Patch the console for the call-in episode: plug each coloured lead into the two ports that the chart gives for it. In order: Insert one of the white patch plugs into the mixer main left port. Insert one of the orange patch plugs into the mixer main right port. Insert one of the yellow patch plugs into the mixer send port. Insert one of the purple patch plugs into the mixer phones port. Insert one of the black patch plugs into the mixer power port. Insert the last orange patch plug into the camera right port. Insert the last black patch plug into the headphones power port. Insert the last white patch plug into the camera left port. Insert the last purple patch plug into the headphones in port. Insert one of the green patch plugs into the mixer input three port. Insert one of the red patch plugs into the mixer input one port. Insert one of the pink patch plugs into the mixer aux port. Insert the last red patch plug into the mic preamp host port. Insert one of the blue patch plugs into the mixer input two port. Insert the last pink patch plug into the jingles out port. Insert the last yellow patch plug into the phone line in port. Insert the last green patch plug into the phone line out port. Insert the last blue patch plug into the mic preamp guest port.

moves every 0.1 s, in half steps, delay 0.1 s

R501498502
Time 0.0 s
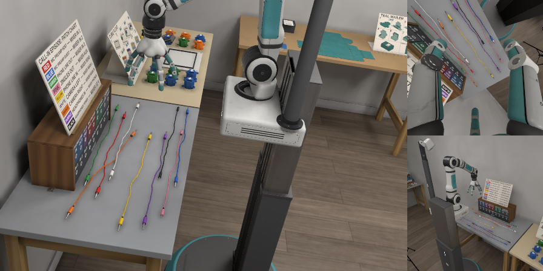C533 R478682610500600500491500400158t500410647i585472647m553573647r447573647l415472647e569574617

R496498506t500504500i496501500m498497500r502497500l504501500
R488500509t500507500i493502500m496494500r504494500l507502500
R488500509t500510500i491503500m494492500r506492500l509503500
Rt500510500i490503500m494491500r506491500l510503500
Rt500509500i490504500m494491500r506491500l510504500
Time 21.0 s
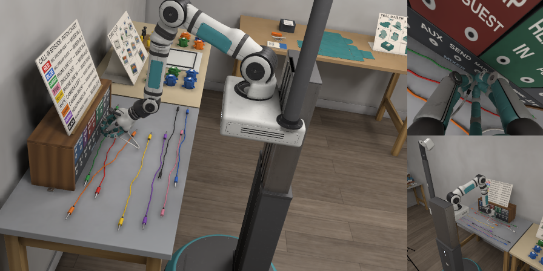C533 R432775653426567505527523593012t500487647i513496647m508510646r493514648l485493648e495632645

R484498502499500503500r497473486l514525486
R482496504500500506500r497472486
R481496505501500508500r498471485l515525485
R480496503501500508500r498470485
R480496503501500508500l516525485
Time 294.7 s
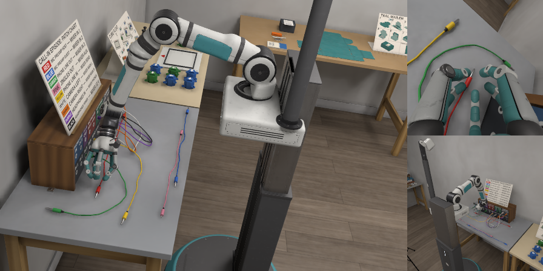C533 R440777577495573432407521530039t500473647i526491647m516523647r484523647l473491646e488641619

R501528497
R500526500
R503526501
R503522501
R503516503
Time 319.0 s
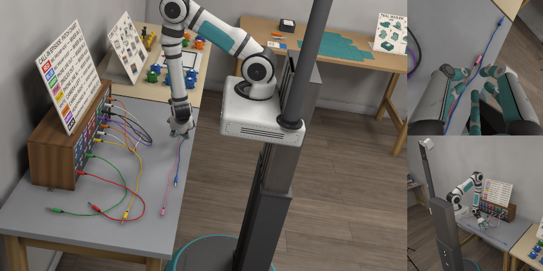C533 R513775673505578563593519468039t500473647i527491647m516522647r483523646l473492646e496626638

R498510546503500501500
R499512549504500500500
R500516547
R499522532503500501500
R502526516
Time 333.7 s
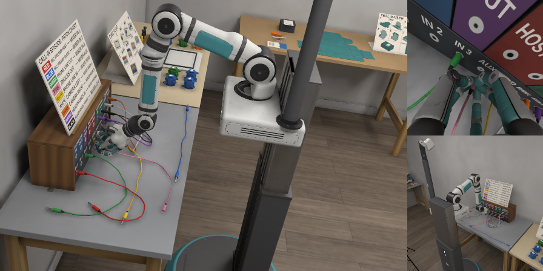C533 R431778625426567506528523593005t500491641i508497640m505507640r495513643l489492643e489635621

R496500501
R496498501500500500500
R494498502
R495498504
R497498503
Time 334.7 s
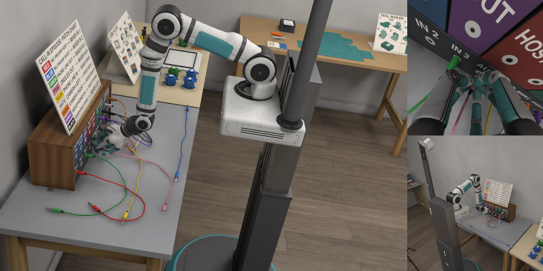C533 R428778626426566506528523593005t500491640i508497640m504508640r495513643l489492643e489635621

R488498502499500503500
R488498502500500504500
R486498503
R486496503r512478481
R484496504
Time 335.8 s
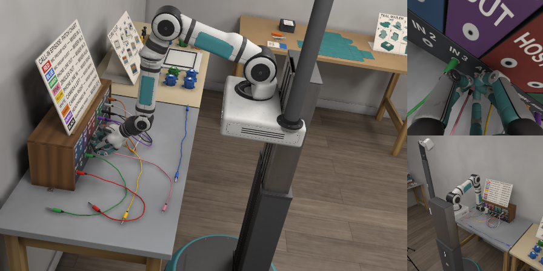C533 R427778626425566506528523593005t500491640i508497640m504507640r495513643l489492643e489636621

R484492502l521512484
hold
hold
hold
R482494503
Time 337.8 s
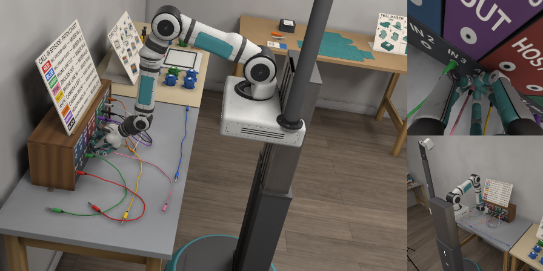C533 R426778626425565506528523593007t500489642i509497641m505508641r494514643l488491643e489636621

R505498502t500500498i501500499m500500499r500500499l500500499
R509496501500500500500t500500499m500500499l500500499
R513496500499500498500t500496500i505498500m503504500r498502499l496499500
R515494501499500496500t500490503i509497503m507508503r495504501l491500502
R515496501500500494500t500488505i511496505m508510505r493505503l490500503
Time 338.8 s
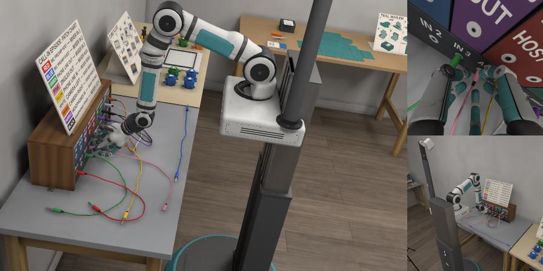C533 R431777625429571506529522593037t500473646i525492646m515521646r485522646l475492646e490632621

Rt500499500i501500500
R503498501r499500500
R504496500
R511486500
R519472499
R528458494500502500500
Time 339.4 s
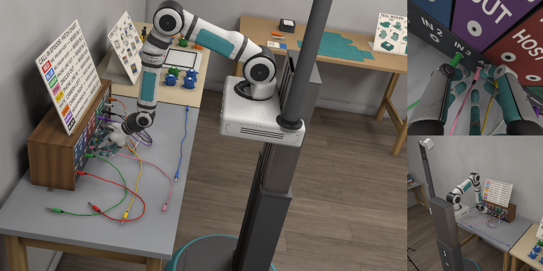C533 R432775625429571506529522593038t500472646i526491646m516522646r484522646l474492647e492629621

R533448486500504500500
R532436471500506500500
R531428457500508500500
R526422443500510500500
R522422432500512500500
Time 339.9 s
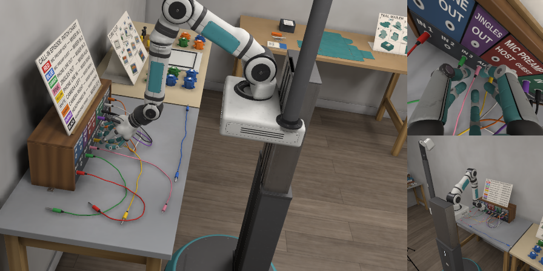C533 R440759618430571509534522591038t500472646i526492646m516522646r484522646l474492647e501612611

R522428421500516500500
R524440414500518500500
R525456406500518500500
R525472401500518500500
R526486397500520500500
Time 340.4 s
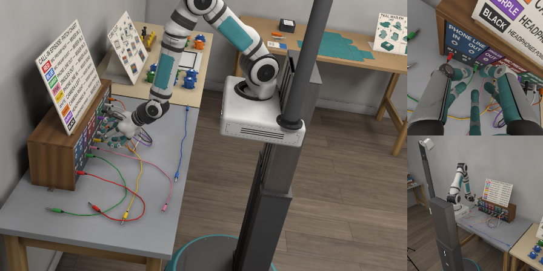C533 R446744595432570520547522585038t500472646i526492646m516522646r484522646l474492647e515601591

R526494397500522500500
R527502396500522500500
R528508398500520500500
R528524402500520500500
R525542407497518499500
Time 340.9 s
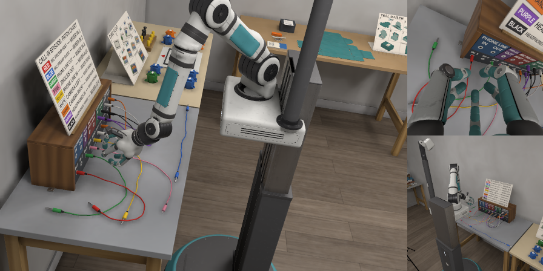C533 R452744567437570532562522575038t500472646i526492646m516522646r484522646l474492647e522607571

R521560420497516499500
R518572429500514500500
R516576441500512500500
R515572449498510501500
R513562459498508501500
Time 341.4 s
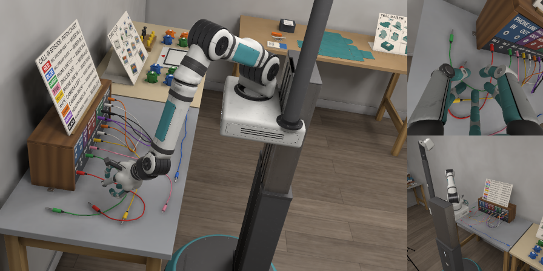C533 R457762547442571541572522566038t500472646i526492646m516522646r484522646l474492647e522628554

R510552464500506500500
R509538473500504500500
R508528482498504501500
R505514490
hold
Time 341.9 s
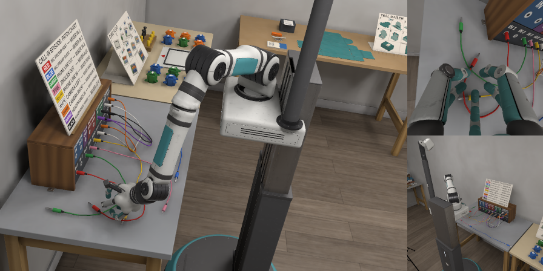C533 R459774539444570544575522562038t500472646i526492646m516522646r484522646l474492647e522638549

hold
hold
R491498510499500498500
R479500518
R469500526497502497500
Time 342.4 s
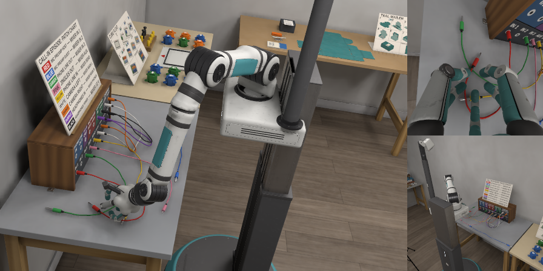C533 R457774541445571543576522562038t500472646i526492646m516522646r484522646l474492647e521639550

R464502530496502495500
R456502536496502495500
R451504540496504495500
R453506539496504495500
R459510532497502497500
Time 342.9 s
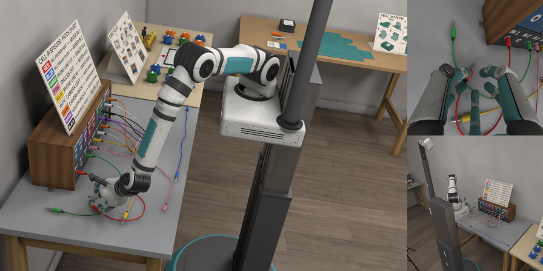C533 R445776549449575542579520558038t500472646i526492646m516522646r484522646l474492647e512639557

R476518522497500499500
R489524510
R498528505
R501526504
R503524503
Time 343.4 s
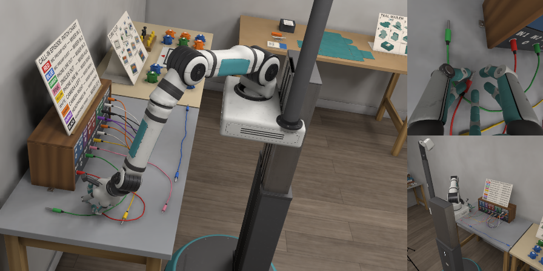C533 R441783552450576542579520558038t500472646i526492646m516522646r484522646l474492647e509645559

R503522501
R503516501
R503508501
hold
Rl499500500
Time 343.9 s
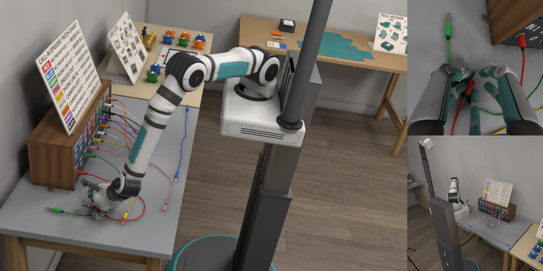C533 R441787552450576542579520558038t500472646i526492646m516522646r484522646l475492646e508649559

hold
Rr500501501
hold
R504502500t500504500i496501500m498497500r502498500l503501500
R506504498501500502500t500507500i493502500m496495500r504495500l506502500
R507504497501498504500t500510500i490503500m494492500r505492500l509504500
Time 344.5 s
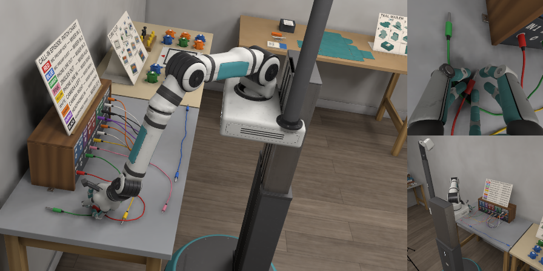C533 R442787552450576541579520558037t500473646i526492646m516522646r485522647l476491646e508649558

R506504500t500511500i489504500m493491500r506490500l510505500
R504504500t500509500m494492500
R504504500t500507497i489504495m494491495r505489495l510506495
R504502500t500515491i478507486m487482486r512478485l521511486
R504502500t500522485i470510476m482475477r517470475l530515476
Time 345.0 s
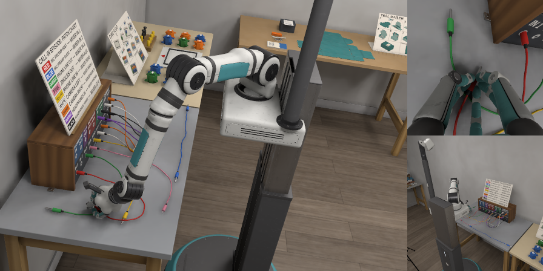C533 R443789551449575542578521559011t500487645i511496645m507509645r494515647l487491646e509651557

Rt500521486i473509478r516470475l529515476
Rt500519487l528515477
Rt500515490i478507483m488483485r513474480l524514481
hold
Ri477507482m488482484r514474479l525514480
Rt500516489m487481483r514473478l526514479
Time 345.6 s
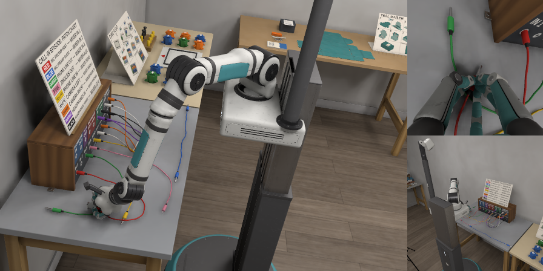C533 R443789551448575542578521559004t500491644i508497643m504506642r496514646l490492645e509651557

Ri476508481l526515479
Rt500517488i476508480m487480482r514472477l527515478
Ri475508480m486480481r515472476l527515477
Rt500518487i475508479
hold
Rr515471476l528515477
hold
R503494501
R503490501
R501486502
R501480504
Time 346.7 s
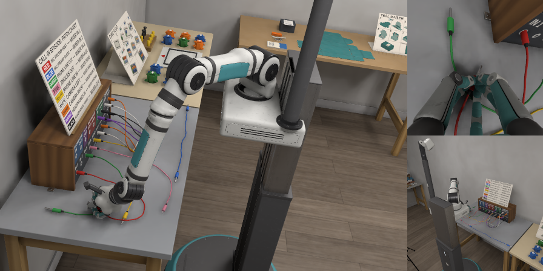C533 R443788551448575542578521559004t500491644i508498643m504506642r496514646l490492645e509650557

R503472507
R503466509500498500500
R502462512502496499500
R502458516502496499500
R503468514500496500500
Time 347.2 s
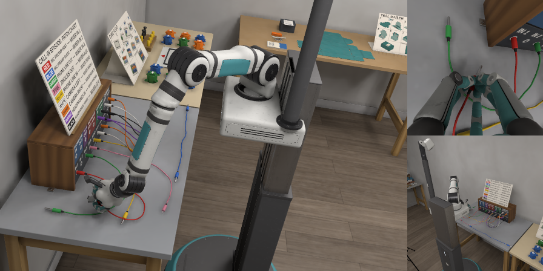C533 R443780553448575541577520561004t500491644i508498643m504506642r496514646l490492645e510641559

hold
hold
hold
R506480504501498502500
R512460510501496502500
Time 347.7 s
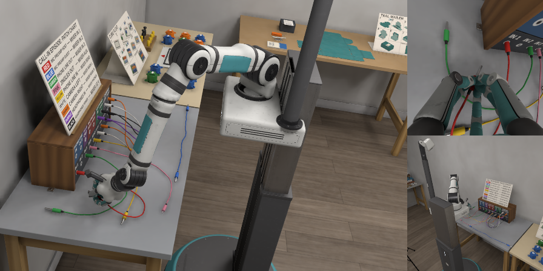C533 R443778554447575540576520562004t500491644i508498643m504506642r496513646l490492645e510639560

R518442513501494504500
R523434515503492503500
R525422516504490505500
R527412520504490505500
R528408530504488505500
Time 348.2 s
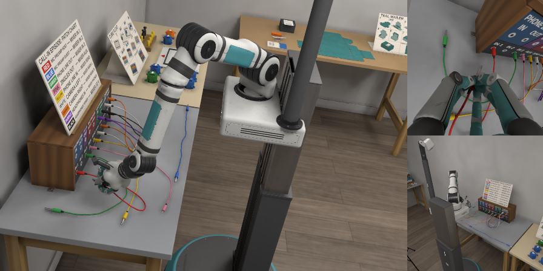C533 R448760557442572537570522568004t500491644i508498643m504506642r496513646l490492645e517620564

R528412541504486505500
R526424559502484506500
R523434573501484504500
R519448585503484503500
R515458593503484503500
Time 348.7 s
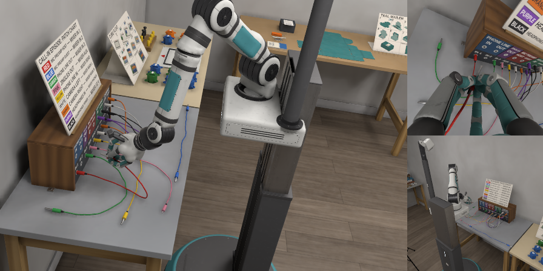C533 R454740571434569530559523578004t500491644i508498643m504506642r496513646l490492645e524600578

R515466597501484502500
R511472598501484502500
R503484599500484500500
R494498598499484498500
R482516594499484496500
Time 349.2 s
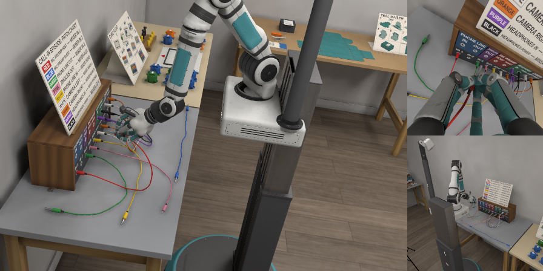C533 R456733594430568521547523585004t500491644i508498643m504506642r496514646l490492645e525593593

R473532589500484496500
R467544583500486494500
R461550574499488492500
R458554565497492493500
R456554555498492494500
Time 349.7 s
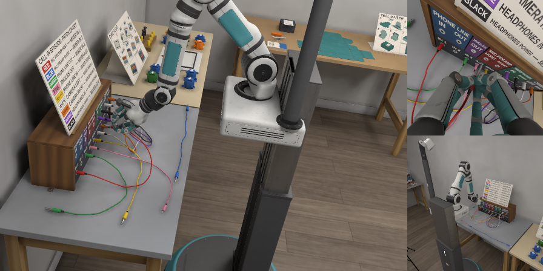C533 R448743616432572511537521591004t500491644i508498643m504506642r496514646l490492645e513598611

R459548539
R462542525502496499500
R469532514
R477524506500500500500
R488512502
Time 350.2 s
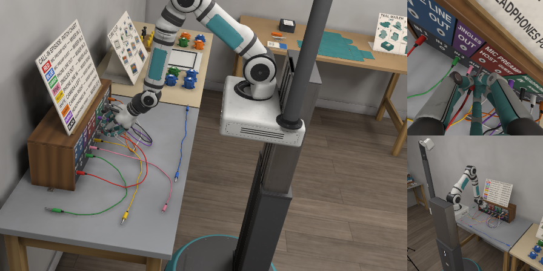C533 R436756625433574508533520592004t500491644i508498643m504506642r496514646l490492645e501611620

hold
hold
hold
R498496501499500498500
R494496500
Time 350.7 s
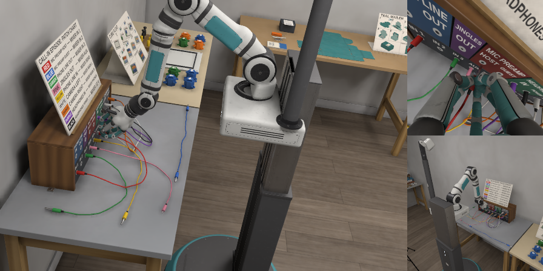C533 R435757625434575508534520592004t500491644i508498643m504506642r496514646l490492645e501612620

R490496502
R492498501
R493500503
R490498502
R488498502
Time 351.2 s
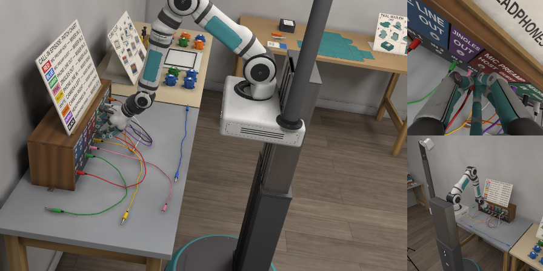C533 R432757625434575508534520592004t500491643i508498643m504506642r496514646l490492645e501612620

R490498502
R495498504
hold
hold
hold
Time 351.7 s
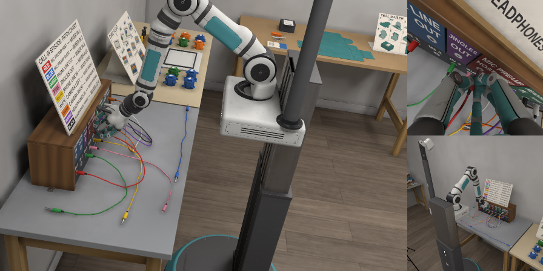C533 R431757625434575508534520592004t500491644i508498643m504507642r496514646l490492645e501612620

Rt500514490i478507483m488482484r514475479l525513480
Rt500502497i493502493m497495494r505487490l510507491
Rt500487502i511496502m508510503r493503499l492501500
Rt500482503i518494503m512516504r489509501l485499501
R501498502r488510501l484499502
Rr489508502l485500502
Rr496503500l494500501
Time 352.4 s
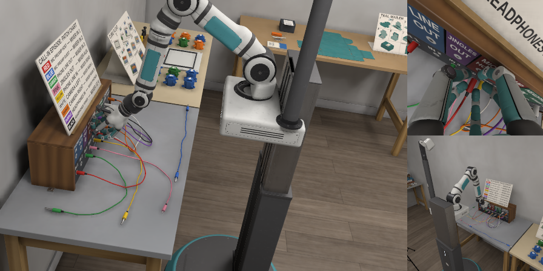C533 R430757625434575508534520592037t500473647i524492646m515521646r484523646l474491646e500612620

Rr499500500l499501500
R503496501
R501496502r501499500l502500500
R501494502
R501494502l501500500
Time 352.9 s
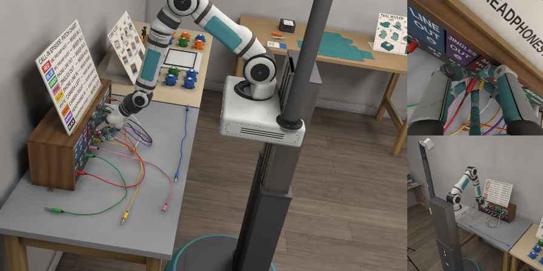C533 R430757625434575508534520592039t500473647i525491646m516522646r483523646l473491647e501612620

R503492501499500503500
R504492500500498504500i502500501
R509492501500498506500
R511494502501498508500i503500501
R513496501501498508500i501500500
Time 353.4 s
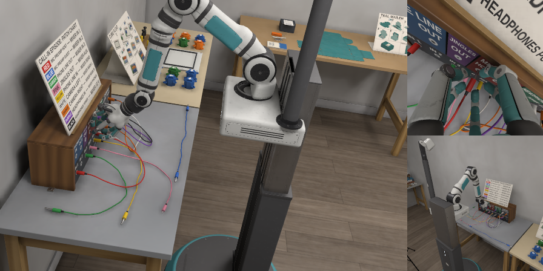C533 R431755625431572507532522592039t500473647i526492647m516522646r483523646l474491647e501612620

R511500502501498508500
R510502503500498506500i499500500
R507504502500498504500
hold
hold
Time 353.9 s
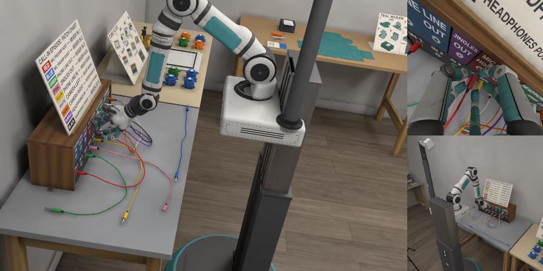C533 R433756625427568506529523593039t500473647i526492647m516522646r483523646l474491647e500613621

hold
R505500502501500504500
R509502501501502508500
R509504501500502513500
R509504501501502515500
R510504503502502512500
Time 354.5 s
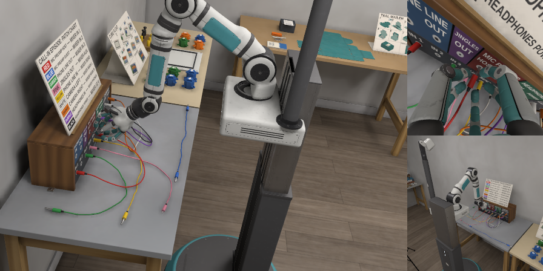C533 R434756625423563507529524593039t500473647i526492647m516522646r483523646l474491647e498617620

R507502502502502510500
hold
hold
hold
R503500501499498503500t500504500i496501500m499497500r502497500l503501500
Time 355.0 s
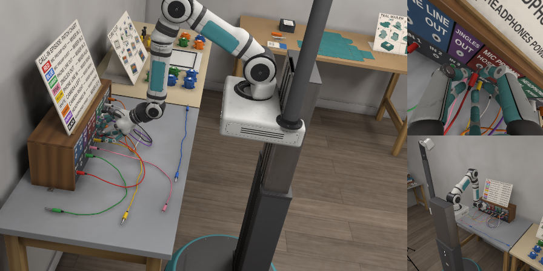C533 R434757625420559509528525593039t500473647i526492647m516522646r483523646l474491647e496619620

R503502501t500507500i493502500m496494500r504495500l507502500
R505504502501498502500t500510500i490503500m494492500r506492500l510503500
R505504502t500511500i489504500m493491500r507491500l511504500
R507504502501498502500t500506500i494502500m493491500r507490500l511504500
R505502502t500506500i494502500m497495500r503495500l506502500
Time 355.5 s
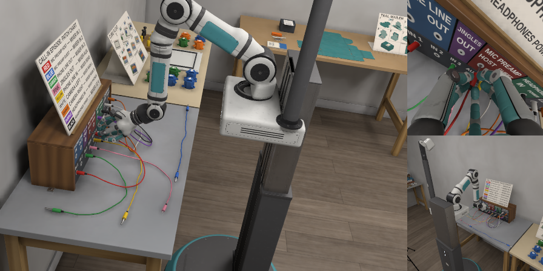C533 R435758625419558507526525593016t500485647i515495647m509513647r490514647l484494648e495621620

R505502502t500501499i497501499m499498499r501498499l503501499
R504502500t500508497i489503495m495493495r505492495l509504494
R504502500t500513492i481506488m490486489r510485489l517507488
R505502502t500517490i476508484m486481485r513480485l523508484
Rt500509495i486504491m492489492r508489492l513504492
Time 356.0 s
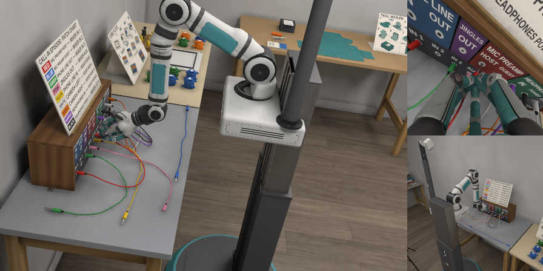C533 R436759625418557507526525593003t500491645i509497645m506508644r494508645l491497645e495621620

Rt500497502i502500501m501502502r498502502l497499502
R501496502499500496500t500497501i501500500m500502501r498501501l498500501
R498492501499500492500t500500499i498502498m498499499r500498499l501501499
R496488501498500488500t500499500i501501500m499500500r499500500l499501500
R494488502499500485500t500503499i497502498m498497498r502497498l504502498
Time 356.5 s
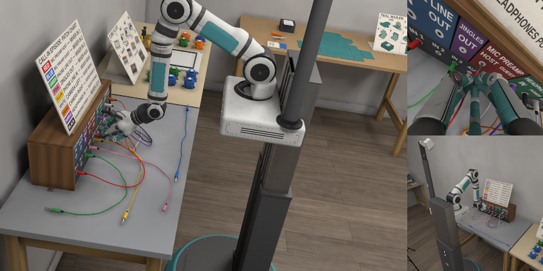C533 R435758625422562507527524593008t500488646i511497646m506510646r492510646l488497646e497618621

R494488502498500484500r502497498
R496488501499500485500t500506497i492503496m496493496r505493496l507503496
R494488502499500492500t500502499i496502498m498497498r502497498l503501498
R493492503
R489496504
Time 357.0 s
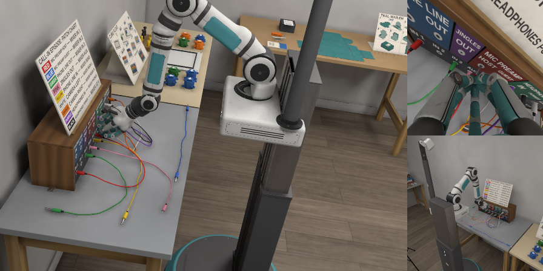C533 R434756625428569506529522593006t500489646i510497646m506509645r493509646l489497645e500613621

R488498502
R488498502
R490498502m498497499
R491498503
R489498504
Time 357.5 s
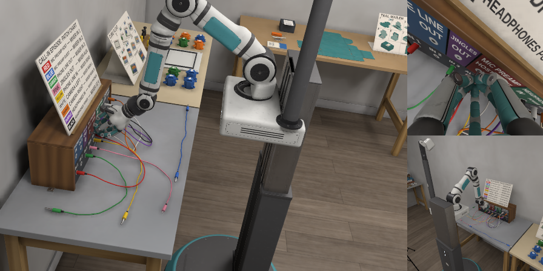C533 R430756625428569506529522593006t500489646i510497646m506509646r492510646l489497645e499614621

R488498502m498497498
R490498502i497501498
hold
R499496503
hold
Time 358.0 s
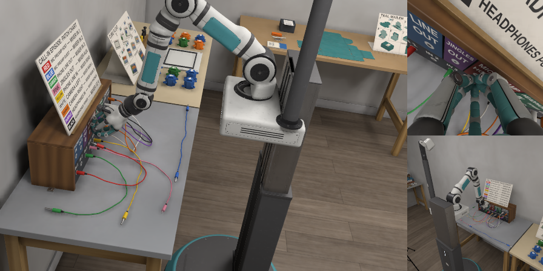C533 R427756626428569506529522593006t500489646i510497646m505509646r492510646l489497645e499614621

R501498502
hold
hold
hold
R505498502t500501499i498501499m499498499r501498499l502501499
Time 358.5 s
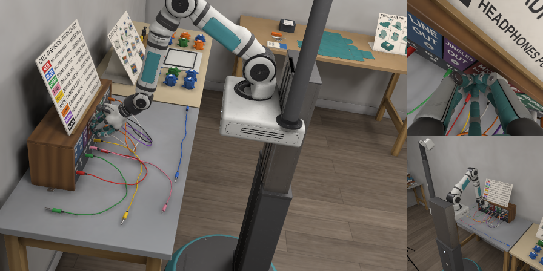C533 R427756626428569506529522593006t500489646i510497646m505509646r492510646l489497645e499614621

R509498501t500494500i505499500m503504500r497503500l496499500
R509498501t500487501i513496501m508510501r493510501l488496501
R507498502t500486501i516495501m509513501r491512501l486496501
R505500502499500498500t500489501i513496501m508510501l488496501
R504500500t500494500i507497500r497506500
